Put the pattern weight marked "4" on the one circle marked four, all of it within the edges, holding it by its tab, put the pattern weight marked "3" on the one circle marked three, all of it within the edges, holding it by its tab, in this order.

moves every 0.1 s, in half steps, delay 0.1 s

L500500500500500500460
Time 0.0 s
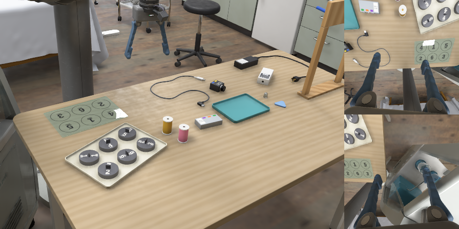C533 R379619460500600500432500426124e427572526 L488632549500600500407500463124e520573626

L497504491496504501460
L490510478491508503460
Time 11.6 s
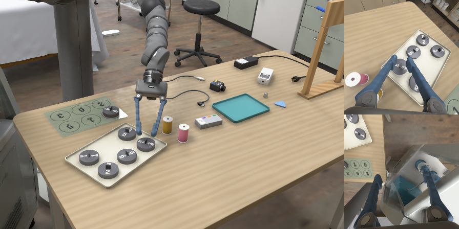C533 R379619460500600500432500426124e427572526 L492673487494570428400500508028e489610616

L500526500
L500520500
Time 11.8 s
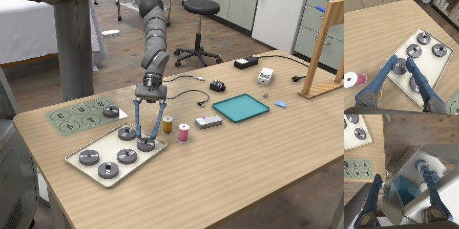C533 R379619460500600500432500426124e427572526 L492675487494570428400500508028e488610615

hold
hold
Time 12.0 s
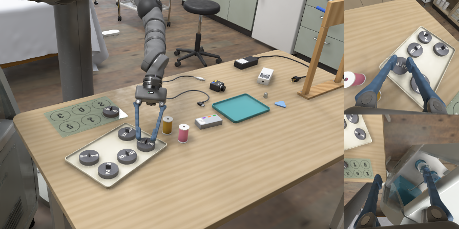C533 R379619460500600500432500426124e427572526 L492677487494569428400500508028e486610614

hold
L500500500500500500472
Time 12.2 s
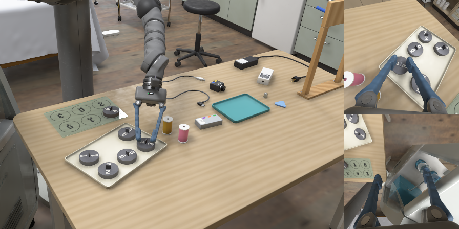C533 R379619460500600500432500426124e427572526 L492678487494569428400500508028e486610614

hold
hold
hold
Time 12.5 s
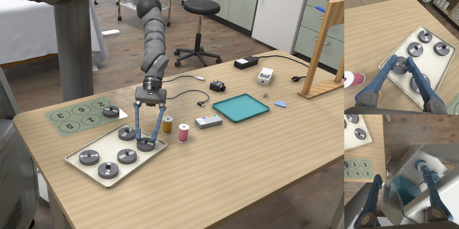C533 R379619460500600500432500426124e427572526 L492678487494569428400500508025e486610614

hold
hold
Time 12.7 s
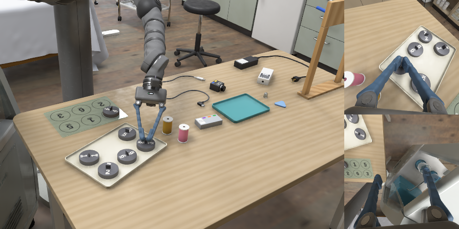C533 R379619460500600500432500426124e427572526 L492678487494569428400500508002e486610614

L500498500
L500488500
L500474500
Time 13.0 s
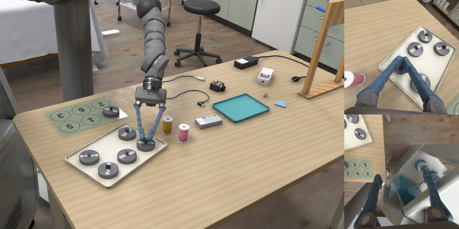C533 R379619460500600500432500426124e427572526 L492678487494569428400500508002e486610614

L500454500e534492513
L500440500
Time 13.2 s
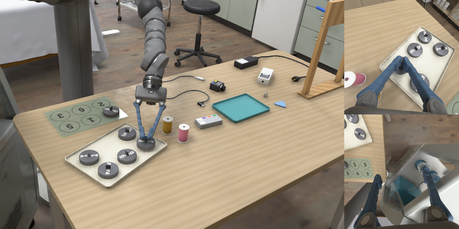C533 R379619460500600500432500426124e427572526 L492676487495570428400500507002e487610614

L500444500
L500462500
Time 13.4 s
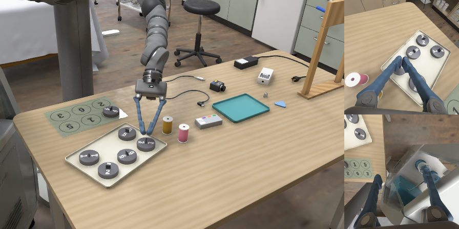C533 R379619460500600500432500426124e427572526 L492670487495569428400500507000e490609616

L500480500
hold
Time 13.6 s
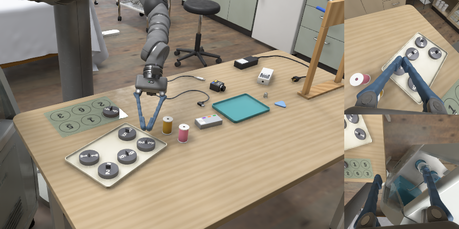C533 R379619460500600500432500426124e427572526 L492667487495569428400500507000e492608616

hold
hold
